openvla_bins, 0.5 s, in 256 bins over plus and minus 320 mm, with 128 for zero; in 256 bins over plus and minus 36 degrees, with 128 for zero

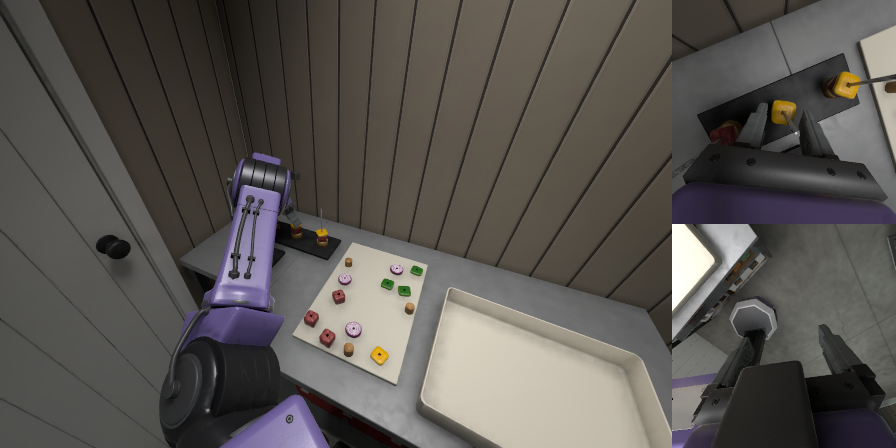R 497 348 -30, 0 81 59, 58 48 -66, 94. L -149 -17 907, 32 63 70, 52 50 -69, 46. Base. Head 55 36. Camera 619, 0 -81 -59

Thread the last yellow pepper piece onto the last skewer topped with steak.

128 128 128 128 128 128 255 129 134 93 132 163 145 124 128 128 128 128 128
